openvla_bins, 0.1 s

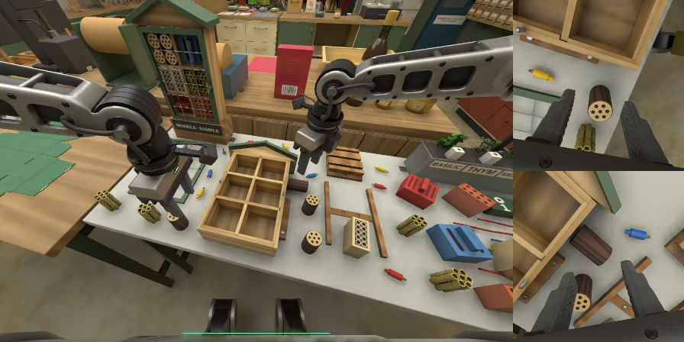R 139 -18 457, 0 66 75, 75 -50 44, 48. L -163 65 380, 0 66 75, -15 74 -65, 50. Base. Head 0 49. Camera 443, 0 -66 -75

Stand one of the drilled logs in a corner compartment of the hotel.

127 132 133 128 107 104 111 128 128 128 128 128 128 115 128 128 128 128 128
